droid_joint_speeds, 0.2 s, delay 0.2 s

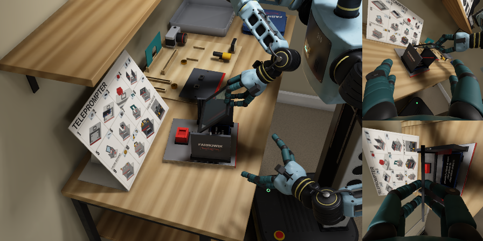R joints 110 -3 -104 119 67 -98 -47, 376 43 228, 69 -14 -71, -70 14 -70, 0, tips 19 -7 130, 19 8 131, -19 8 131, -19 -7 130. L joints 107 133 -129 126 -30 59 -157, 313 293 214, 48 -85 -20, -68 -51 53, 112, tips 19 66 131, 19 -66 131, -19 -66 131, -19 66 131. Torso joints 702. Base. Camera 521 958 1024, 1 -72 -69, -100 3 -5

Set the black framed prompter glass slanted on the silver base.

[-0.15, -0.10, -0.22, -0.07, -0.18, 0.08, 0.13, 1.00, 0.000, 0.000, 0.000, 0.000, 0.000, 0.000, 0.000, 0.000, 0.000, 0.000, 0.000, 0.000, 0.00, 0.00, 0.00, 0.00, 0.00, 0.00, 0.00, 0.00, 0.000, 0.000, 0.000, 0.000, 0.000, 0.000, 0.000, 0.000, 0.000, 0.000, 0.000, 0.000, 0.000, 0.000, 0.000, 0.00]
